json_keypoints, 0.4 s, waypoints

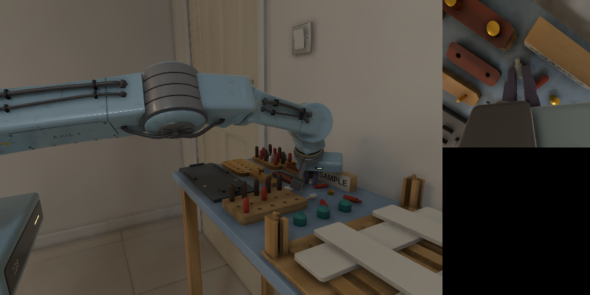R 829 7 15, 35 36 -87, 72 -69 0, 10. Base. Camera 341 -554 278, 38 90 -23, 92 -40 -4
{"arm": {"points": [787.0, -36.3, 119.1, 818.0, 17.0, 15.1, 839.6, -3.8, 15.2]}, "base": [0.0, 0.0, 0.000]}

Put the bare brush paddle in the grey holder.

{"arm": {"points": [786.6, -35.8, 118.9, 812.1, 22.8, 14.9, 844.6, -8.5, 15.0]}, "base": [0.0, -0.1, 0.000]}
